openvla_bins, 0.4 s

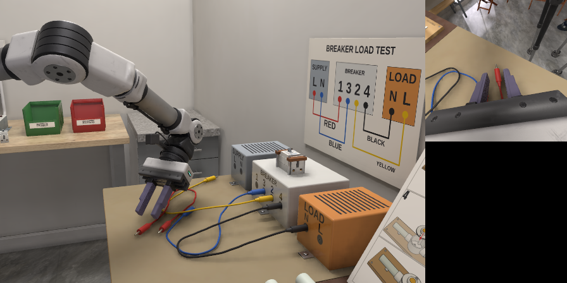R -139 150 851, -34 78 -52, -90 -11 42, 30. Camera 401, -1 -97 -25

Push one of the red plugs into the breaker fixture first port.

123 147 125 128 128 128 69
